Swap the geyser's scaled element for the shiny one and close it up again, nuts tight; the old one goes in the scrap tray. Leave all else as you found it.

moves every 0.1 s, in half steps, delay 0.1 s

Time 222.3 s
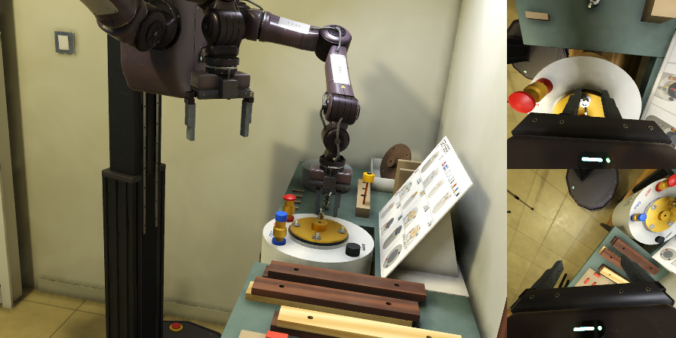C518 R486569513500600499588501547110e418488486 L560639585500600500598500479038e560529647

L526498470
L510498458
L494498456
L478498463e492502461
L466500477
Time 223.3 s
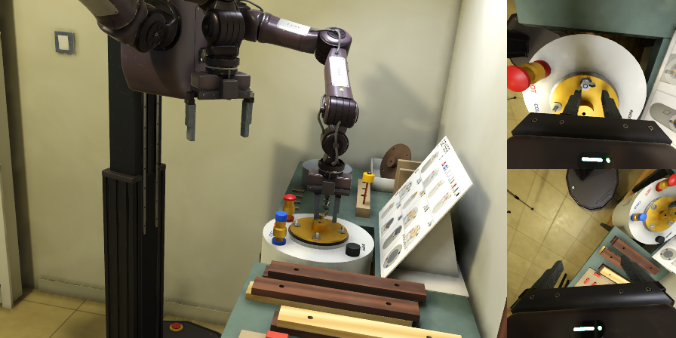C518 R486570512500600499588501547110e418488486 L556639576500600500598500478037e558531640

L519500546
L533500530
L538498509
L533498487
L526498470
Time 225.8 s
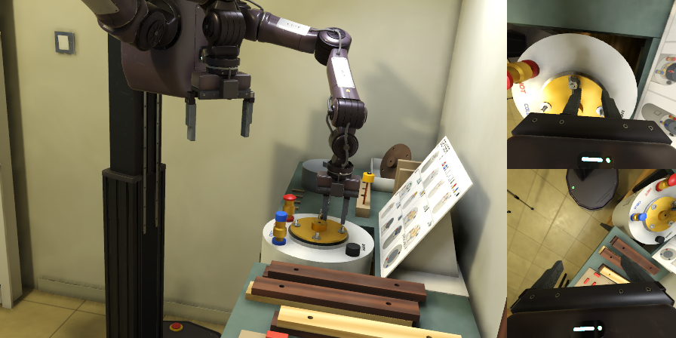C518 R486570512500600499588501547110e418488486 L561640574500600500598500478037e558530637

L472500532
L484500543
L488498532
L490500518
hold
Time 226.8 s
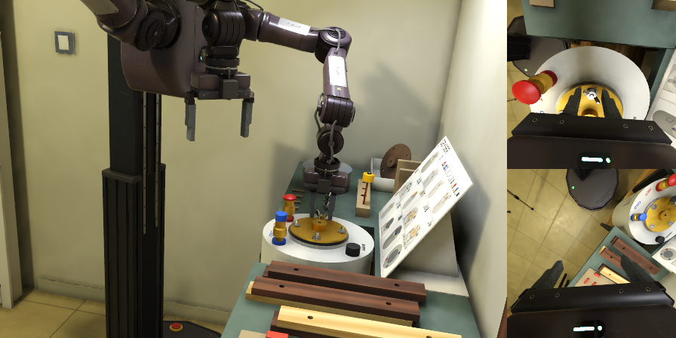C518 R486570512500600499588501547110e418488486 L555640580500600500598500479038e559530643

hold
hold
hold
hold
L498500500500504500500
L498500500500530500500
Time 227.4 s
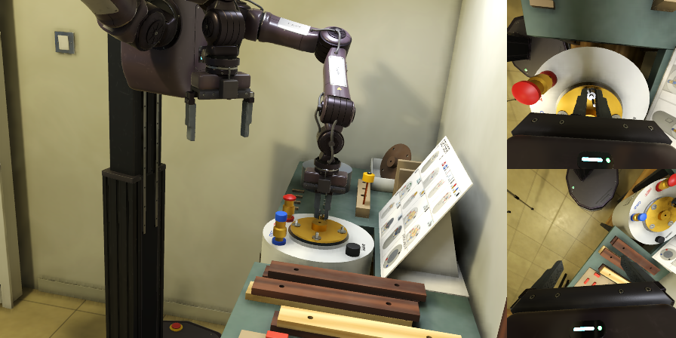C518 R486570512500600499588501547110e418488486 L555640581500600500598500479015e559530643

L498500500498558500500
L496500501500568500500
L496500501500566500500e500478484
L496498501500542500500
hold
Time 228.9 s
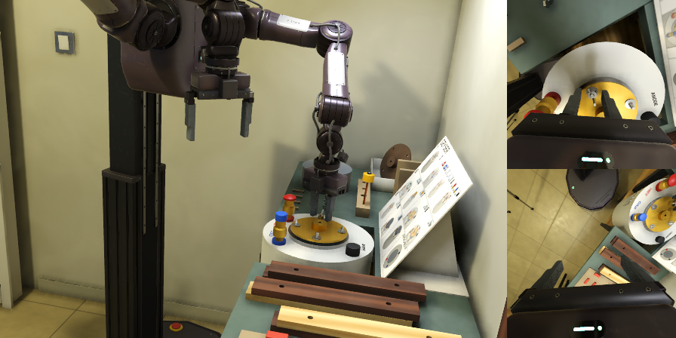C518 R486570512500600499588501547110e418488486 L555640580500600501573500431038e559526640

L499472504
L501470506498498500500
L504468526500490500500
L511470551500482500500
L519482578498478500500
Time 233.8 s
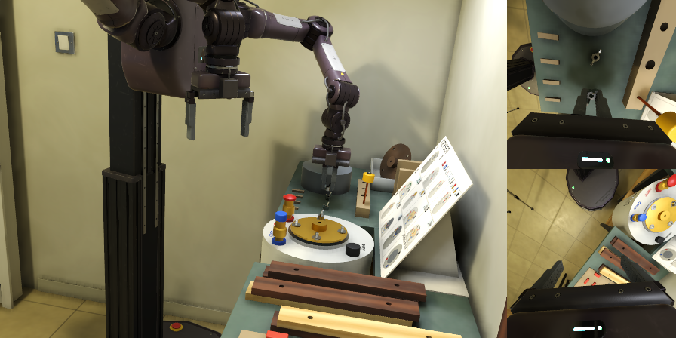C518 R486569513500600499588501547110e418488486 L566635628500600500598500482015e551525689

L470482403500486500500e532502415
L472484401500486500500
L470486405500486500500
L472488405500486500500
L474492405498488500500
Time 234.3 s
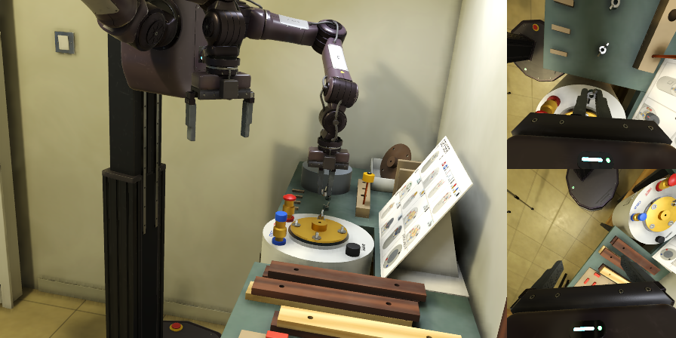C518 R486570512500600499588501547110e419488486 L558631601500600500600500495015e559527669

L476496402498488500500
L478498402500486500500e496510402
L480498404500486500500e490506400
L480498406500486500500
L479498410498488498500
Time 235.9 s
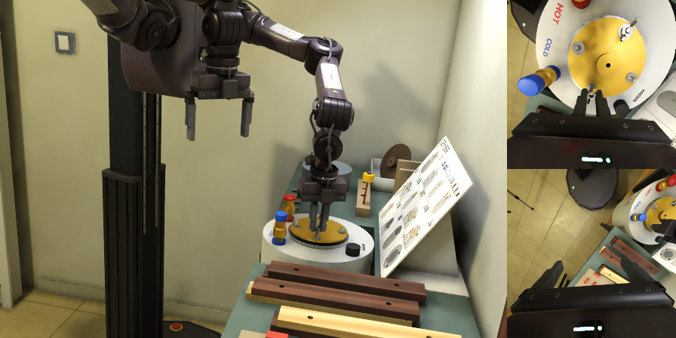C518 R486570512500600499588501547110e418488486 L548635551500600500598500518015e550536619

L501506504
L501508504
L501510504
L498512502
L499516504
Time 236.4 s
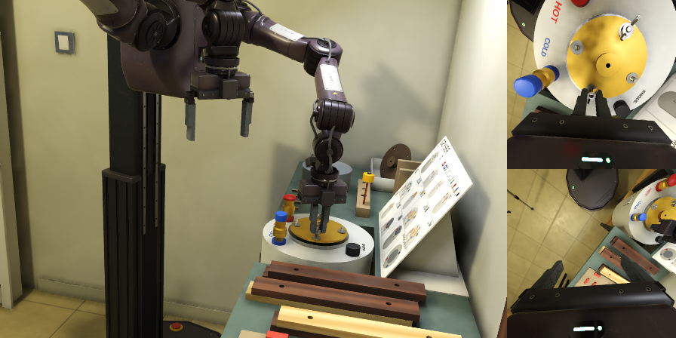C518 R486569512500600499588501547110e419488486 L548637551499600500598501518015e549537619

L499514504
hold
hold
L500502502500544500500e496486486
L500502502500582500523
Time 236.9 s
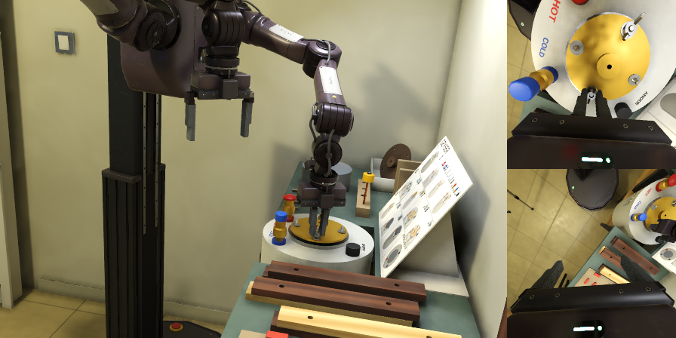C518 R486570512500600499588501547110e419488486 L548639551500600500598500518015e549538619

L500502502500562498500
hold
L498502502500504500500
hold
hold
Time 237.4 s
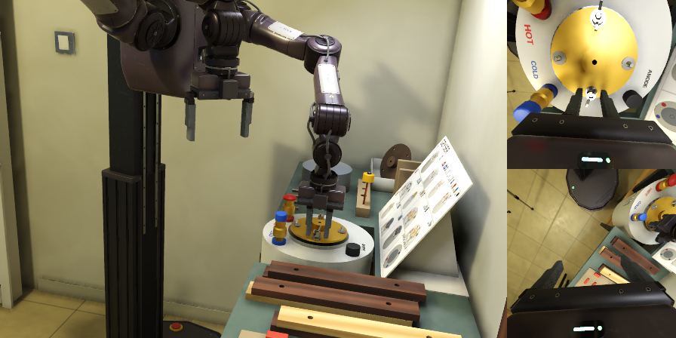C518 R486570512500600499588501547110e419488486 L548639551500600500598500478038e549535617

L499496504
hold
L503498506500498500500
L515498518
L526496529
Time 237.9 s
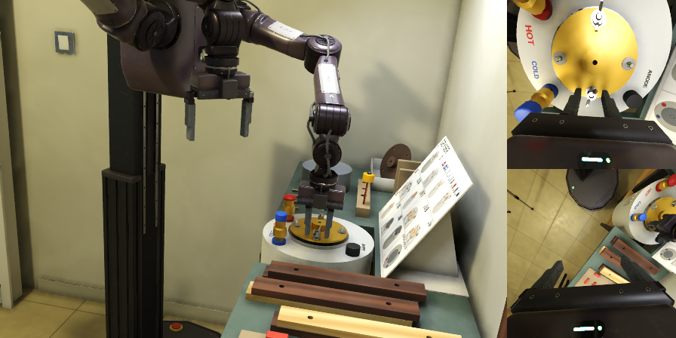C518 R486569512500600499588501547110e418488486 L549639551500600500598500479038e549535617

L534496523
L538498509
L533498489
L522498471
L506498461
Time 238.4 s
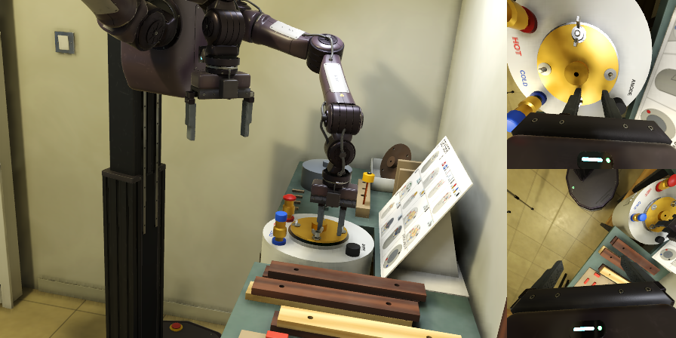C518 R486569513500600499588501547110e418488486 L557639554500600500598501479038e550534619

L492498457
L478498463
L467500479
L462498500
L462498518e512494512
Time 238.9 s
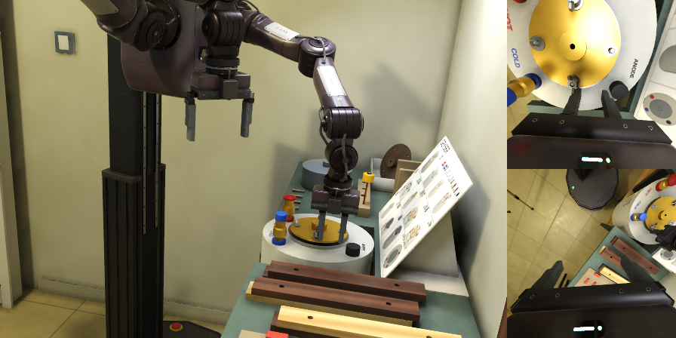C518 R486570512500600499588501547110e418488486 L555639544500600500598500479038e543536610

L473498534
L488498546
L507498548
L520500544
L532500528
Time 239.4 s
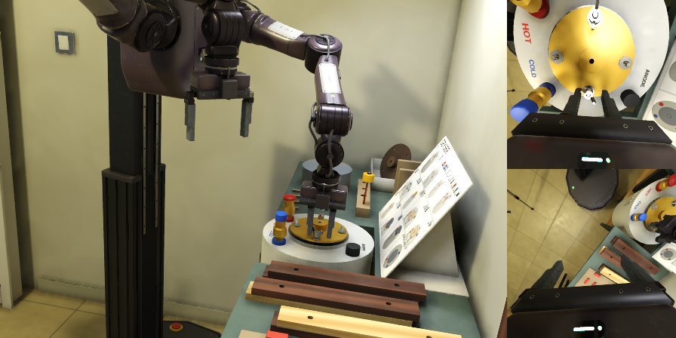C518 R486570512500600499588501547110e418488486 L550639552500600500598500479038e549534618

L536498511
L533498489
L526498472
L510498460
L494498458
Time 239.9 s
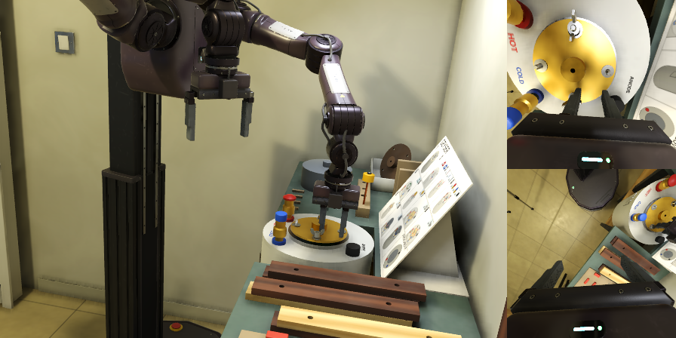C518 R486569512500600499588501547110e418488486 L558639552500600500598500479038e549534617

L476498463
L464500477
L462500500
L464498517
L473498534
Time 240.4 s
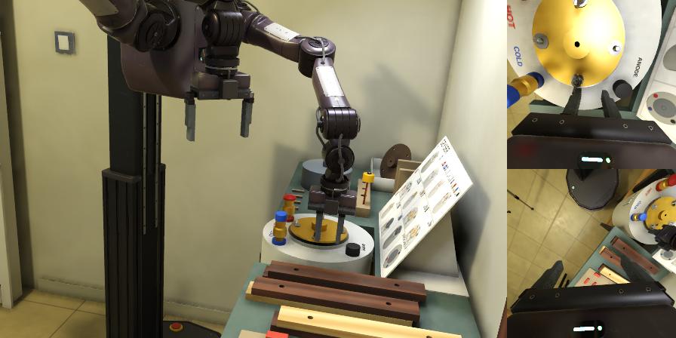C518 R486570512500600499588501547110e418488486 L553639544500600500598500479037e544536610

L486498544e523492533
L505500548
L521500545
L533500530
L538498509
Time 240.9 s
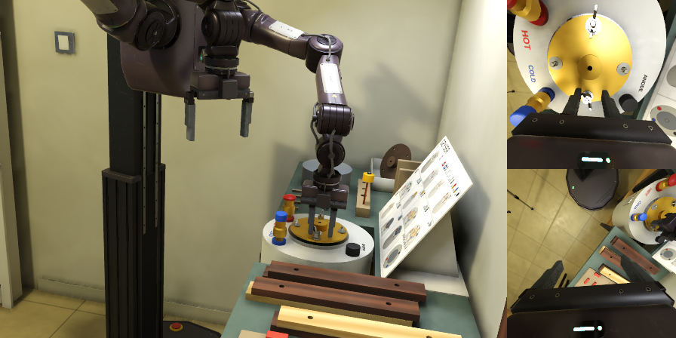C518 R486570512500600499588501547110e419488486 L551639554500600500598500479038e550534620

L535498489
L526498472
L508498460
L492498459
L476498463
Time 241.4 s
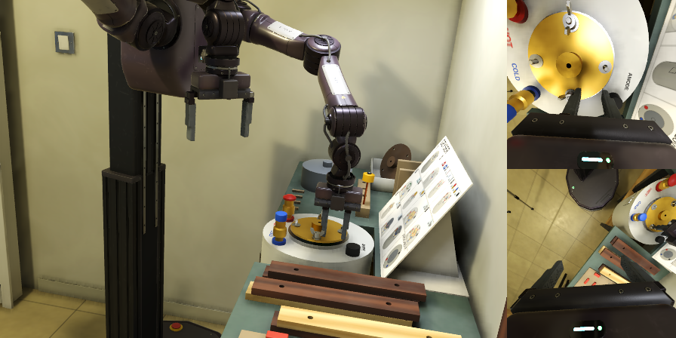C518 R486570512500600499588501547110e419488486 L559639550500600501598501479038e547535614

L464498477
L461498498
L464498517
L475498534
L488500546
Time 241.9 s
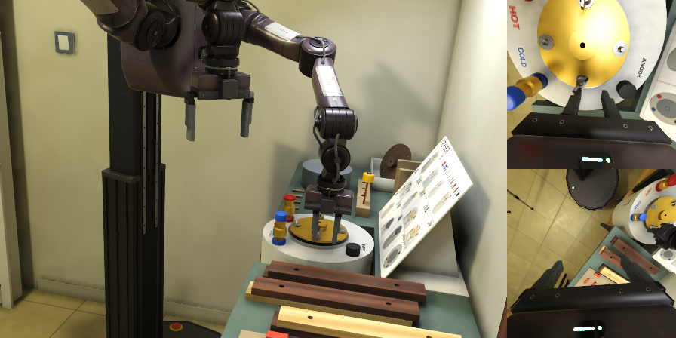C518 R486570512500600499588501547110e419488486 L551639545500600500598500479037e545536611

L505500548e525492533
L521500545
L533498530
L538498509
L533500489
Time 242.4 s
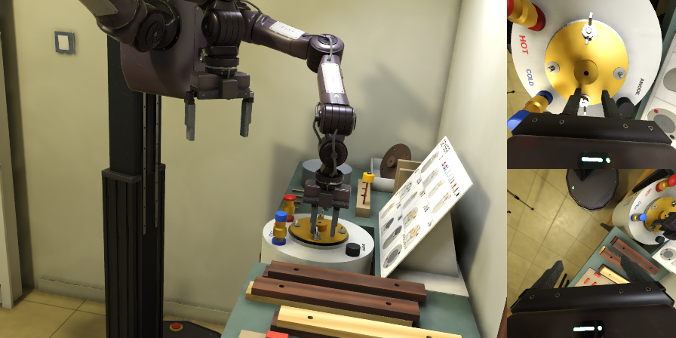C518 R486569513500600499588501547110e418488486 L553640555500600500598500479038e551534620

L524498472
L508498460
L494498456
L478498463
L464500477
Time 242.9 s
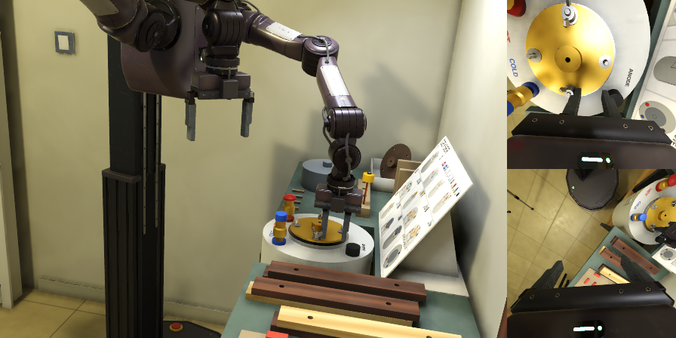C518 R486570512500600499588501547110e418488486 L558640547500600500598500479038e545535612

L461500498
L464498517
L475498534
L484498543
L488498532
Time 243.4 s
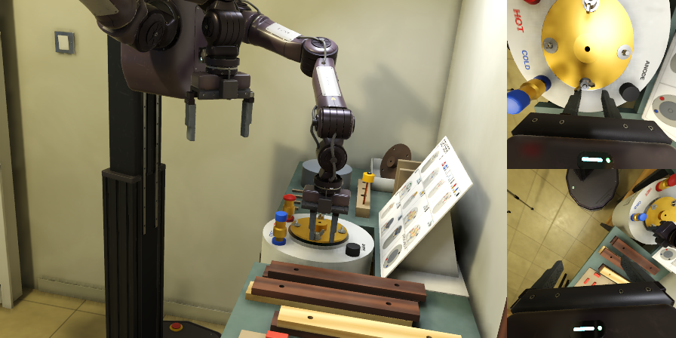C518 R486570512500600499588501547110e418488486 L550640547500600500598500479038e546536613

L490500518
hold
hold
L498498502500500500462
L499498504
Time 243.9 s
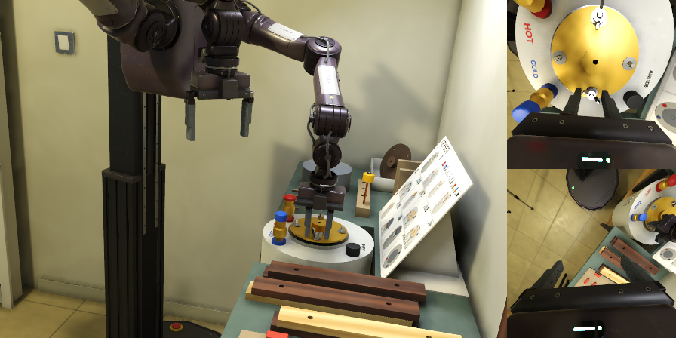C518 R486570512500600499588501547110e418488486 L548640551500600500598500479038e548536617

hold
hold
hold
hold
L498498502500508500500
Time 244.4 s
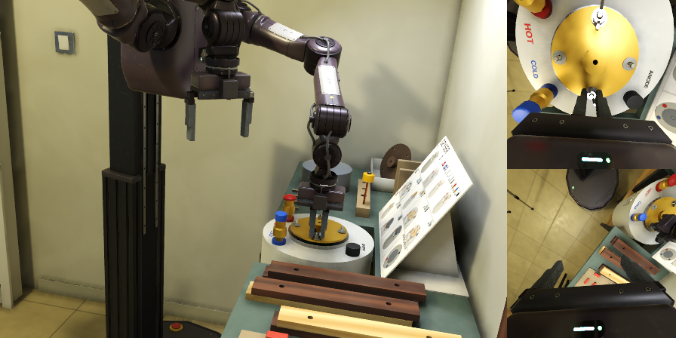C518 R486570512500600499588501547110e418488486 L548640551500600500598500479015e548536617

L498498502500546500500e496482486
L498498502500586500500
L498498502500604500500
L498498502500608500500
L498498502500610500500e491468477
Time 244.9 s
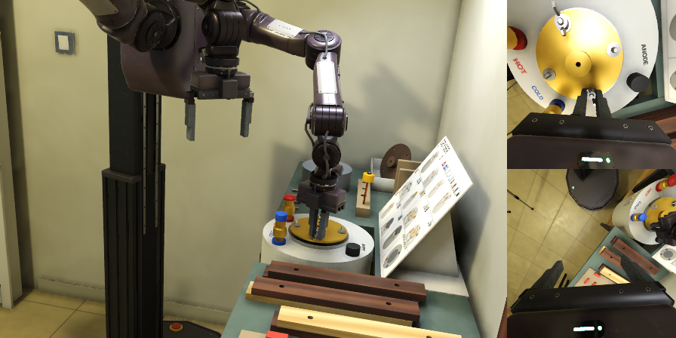C518 R486570512500600499588501547110e418488486 L548640551500600500573500431015e548531614

L498498502500602500500
L498498502500564500500
L498498502500526500500
hold
hold
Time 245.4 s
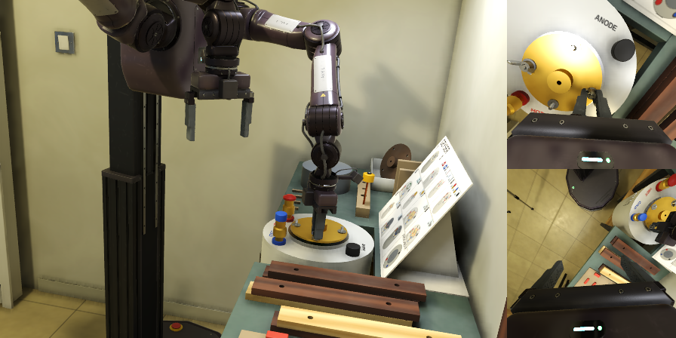C518 R486570512500600499588501547110e418488486 L548640551500600500514500401015e547525611

L498498502500506500522
hold
hold
hold
L501498504
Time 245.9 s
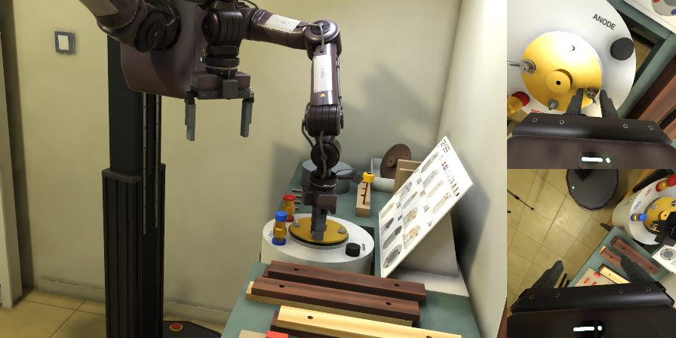C518 R486570512500600499588501547110e418488486 L548640551500600500512500401037e547525611

hold
hold
L501490504
L499478504
L498470502
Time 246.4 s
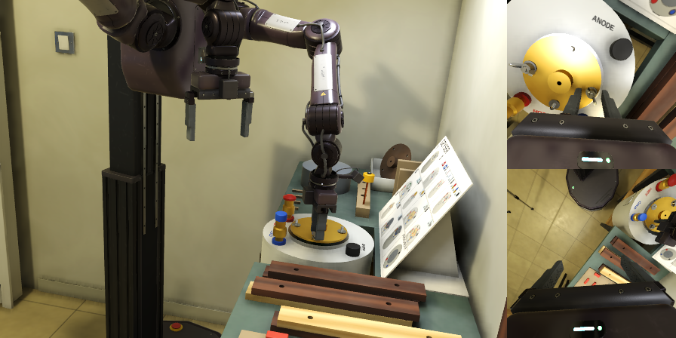C518 R486570512500600499588501547110e418488487 L548638551500600501512501401037e547525611

L499468504498498500500
L502468516500488500500e508476513
L507468531500478500500
L512480553500472500500
L517494572500468500500
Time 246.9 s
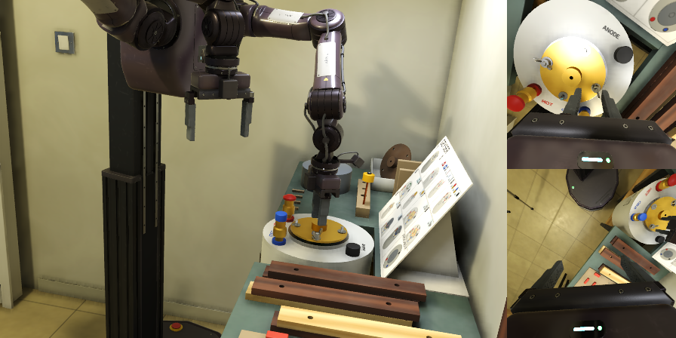C518 R486570512500600499588501547110e419487486 L549630555500600500523500403037e550518616

L518500582500466500500
L518500584500464500500
L516498583500466500500
L516498581500466500500e518494570
L518500580500466500500e514494571
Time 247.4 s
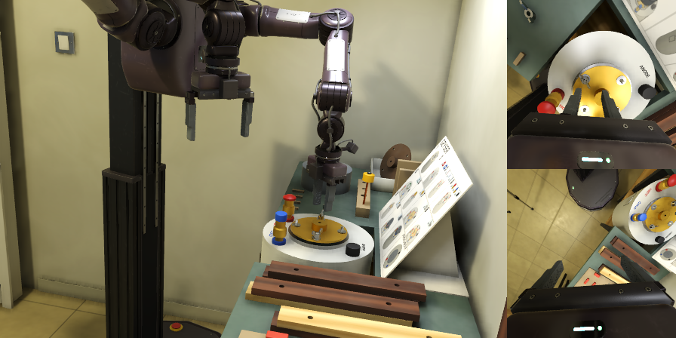C518 R486570513500600499588501547110e419488486 L554630577500600500553500415037e559518636

L518500582500466500500e509500574
L518500582500466500500e505502574
L518502582500466500500e503508578
L518506582500466500500e496520581
L518508580500466500500
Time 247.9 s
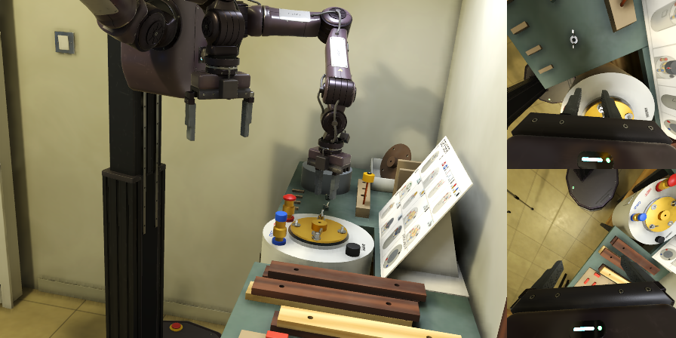C518 R486569512500600499588501547110e418488486 L559631600500600500578500438037e561517658

L518510580500466502500
L519512578500466500500
L516522570500466500500
L512530557500468500500e484526543
L507536535502472500500e489534524
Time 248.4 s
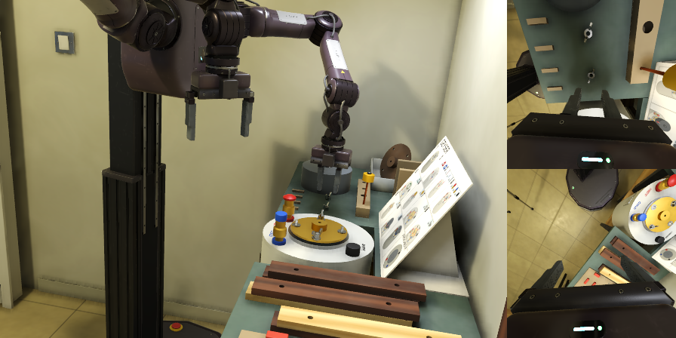C518 R486569513500600499588501547110e418488486 L564635620500600500594500466037e557521679

L502538512502480500500e498528500
L500524500500490500500e503514490
hold
hold
hold
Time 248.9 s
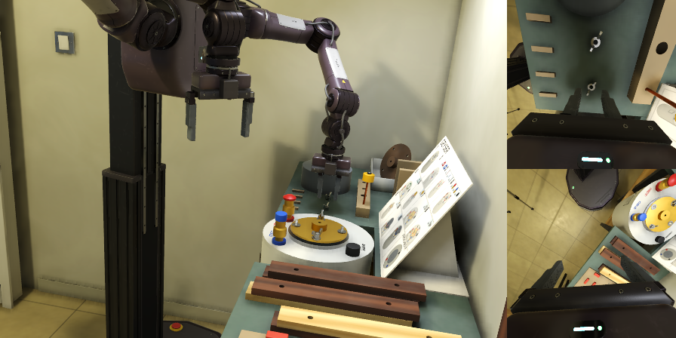C518 R486570512500600499588501547110e419488486 L565642623500600500598500479037e555526681

L497516505
L499534504
L498536502
L498528502
L498518500
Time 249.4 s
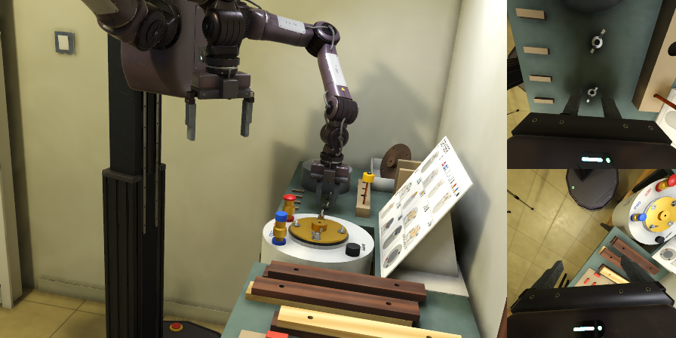C518 R486569513500600499588501547110e418488486 L565648623500600500598500478037e555529679

L498512500
hold
hold
L498498502500500500463
hold
hold
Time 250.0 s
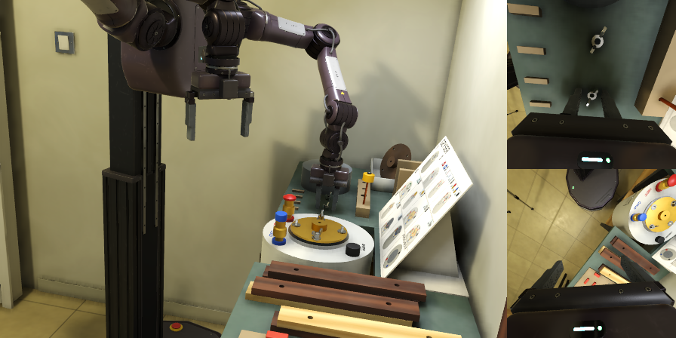C518 R486569513500600499588501547110e418488486 L565651623500600500598500478037e555531678

hold
hold
hold
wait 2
L498474500
L498448498
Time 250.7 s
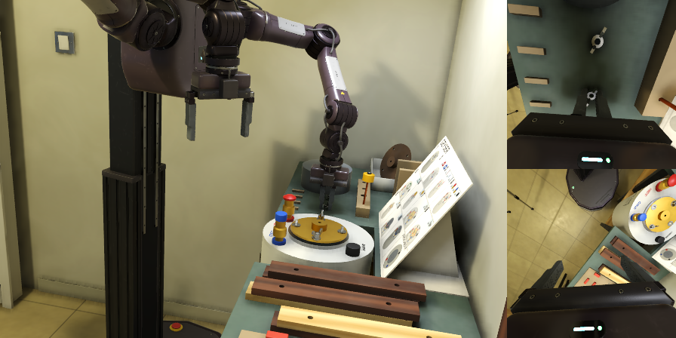C518 R486570513500600499588501547110e418488486 L565650623499600500598501478015e555531678

L497430482500496500500
L495426462500492500500e510470482
L491442435500486500500
L489464413500482500500
L492478402502482500500
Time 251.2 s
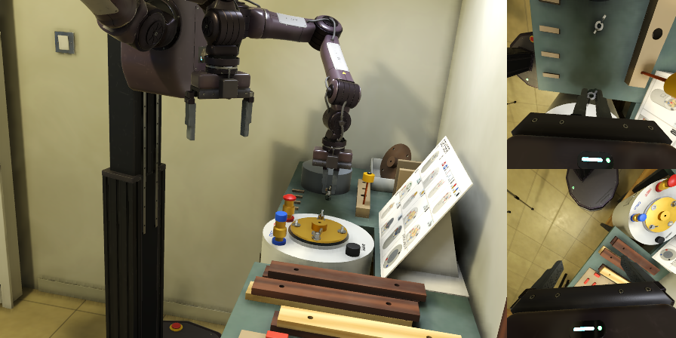C518 R486569513500600499588501547110e418488486 L564633612500600500599500486015e557524677

L496484402500482500500
L498488403500482500500e507510410
L500494405500482500500e502506403
L504496404498482498500
L507498408498482498500
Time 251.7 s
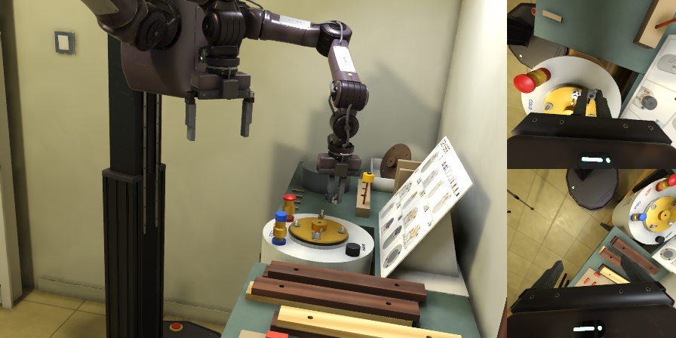C518 R486570512500600499588501547110e418488486 L564630584500600501600500504015e560526652

L506498418500484500500
L506500430500486500500
L504506445498488498500
L502514461498492500500
L502520484
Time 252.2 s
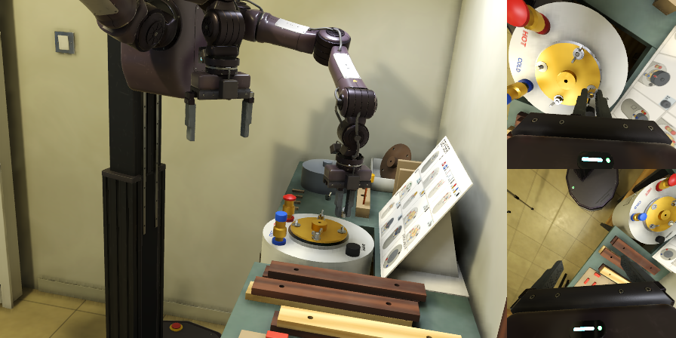C518 R486570512500600499588501547110e418488486 L566631564500600500598500518015e556530632

L502522498
L501514504500500498500
L499504504
hold
hold
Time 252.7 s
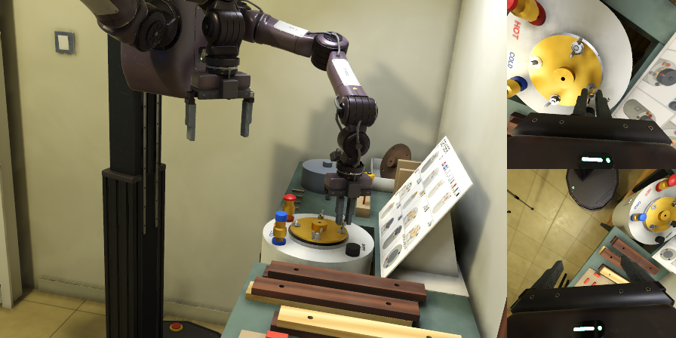C518 R486570512500600499588501547110e418488486 L566635563500600500598500518015e555533628

L498502502
L498506502
L498508502
L500510502
L501510504
L499510504
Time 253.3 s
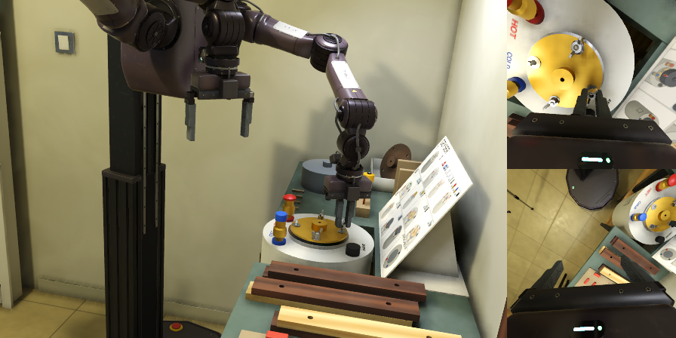C518 R486570512500600499588501547110e418488486 L566637562500600500598500518015e554534628

hold
hold
hold
L498502502500544500500e498486484
L498502502500584500523
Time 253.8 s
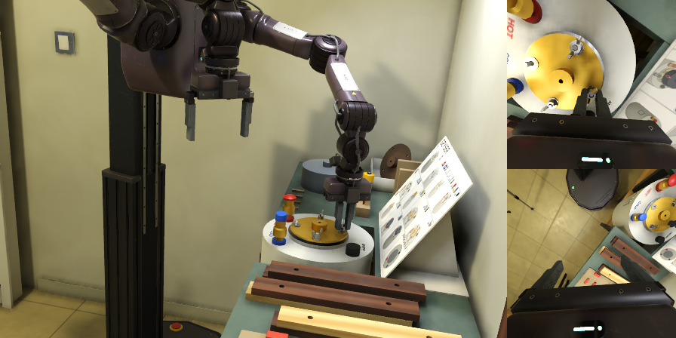C518 R486570512500600499588501547110e418488486 L566639563500600500599500514015e554535627

L498502502500562500500
hold
hold
hold
hold
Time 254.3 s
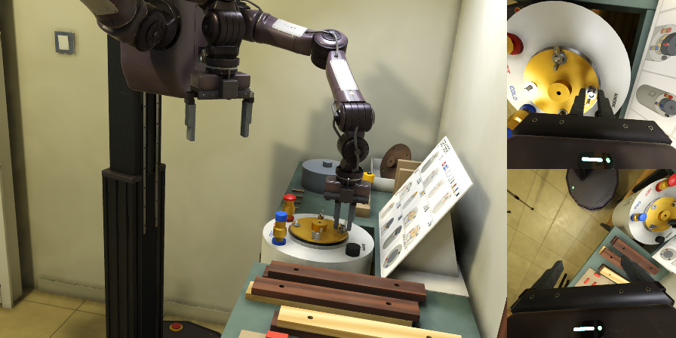C518 R486570512500600499588501547110e418488486 L566639562500600500598500478029e554531626

hold
hold
hold
hold
L503498506
L515496518
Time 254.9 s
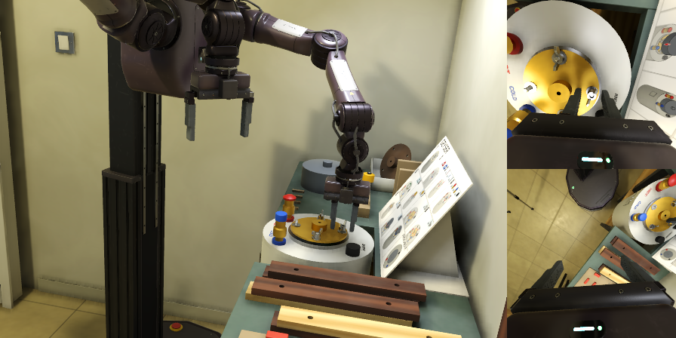C518 R486570512500600499588501547110e418488486 L566639562500600500598500478038e554532626

L529496530
L534498525
L536498509
L531498487
L522498471
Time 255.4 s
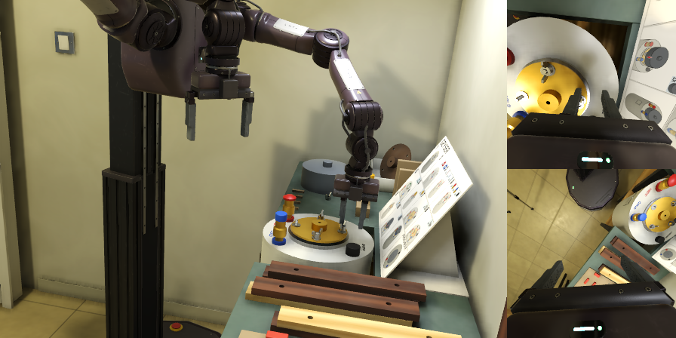C518 R486569513500600499588501547110e418488486 L573639567500600500598500478038e555531628

L506498461
L492498459
L478498463
L466500477
L462500500
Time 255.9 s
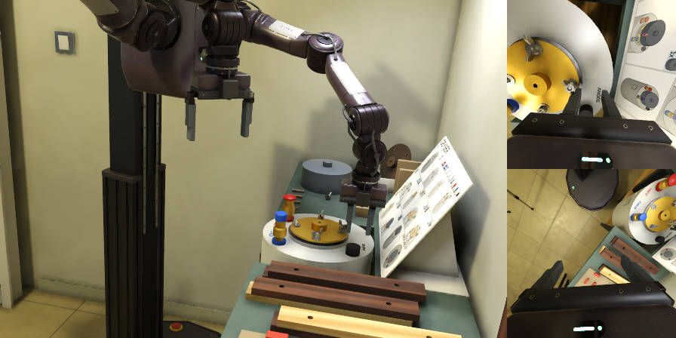C518 R486570512500600499588501547110e418488486 L575639557500600500598500478038e549533617

L462498518
L472498532
L486500544e519490534
L507500548
L521498545
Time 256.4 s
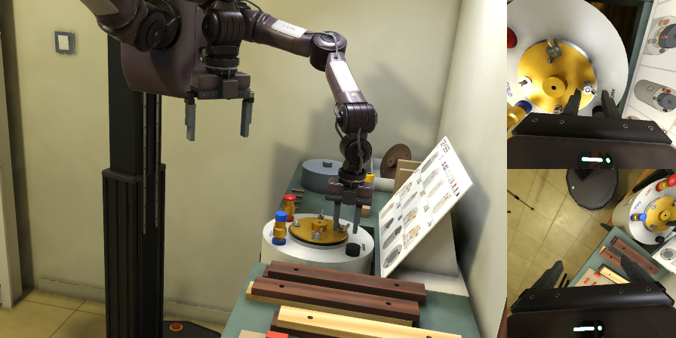C518 R486570512500600499588501547110e418488486 L567639561500600500598500478038e553532624

L533498530
L538500511
L533500489500498500500
L524498472
L508498460
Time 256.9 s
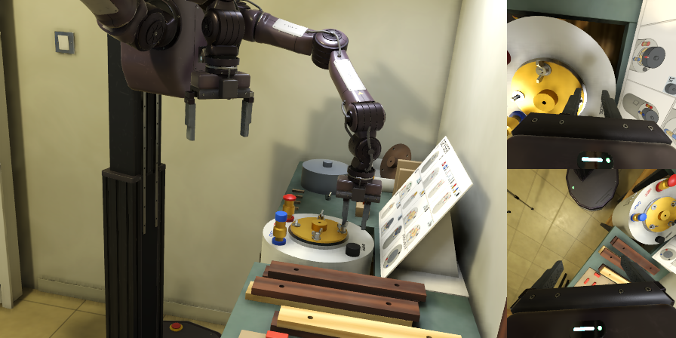C518 R486569513500600499588501547110e418488486 L575639566500600500598500479038e554532626

L492498459
L477498465
L466498477
L463498497
L464498517
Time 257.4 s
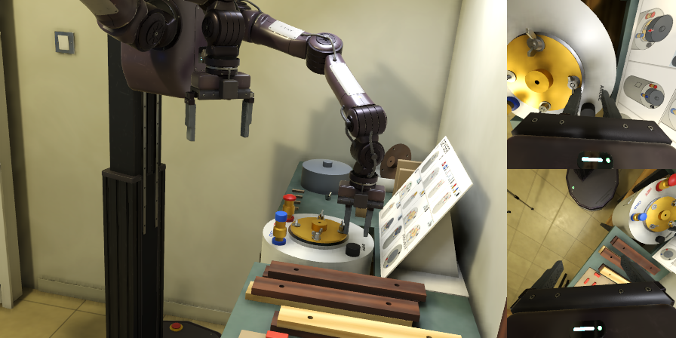C518 R486570512500600499588501547110e418488486 L573639556500600500598500479038e549534617

L473498534
L486500544
L505500548
L519500546e513492522
L533498530
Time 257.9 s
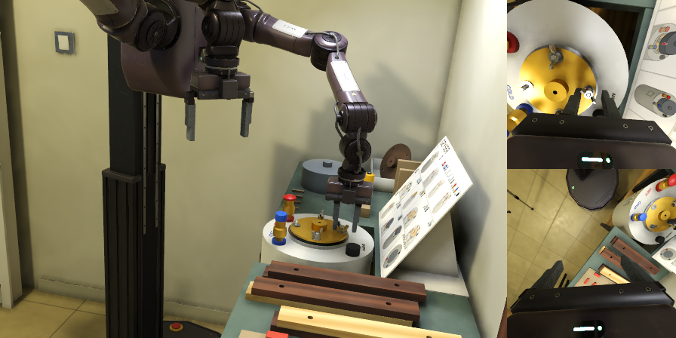C518 R486570512500600499588501547110e418488486 L568639563500600500598500479038e554532627

L538498509
L533498489
L524498472
L510498460
L494498456
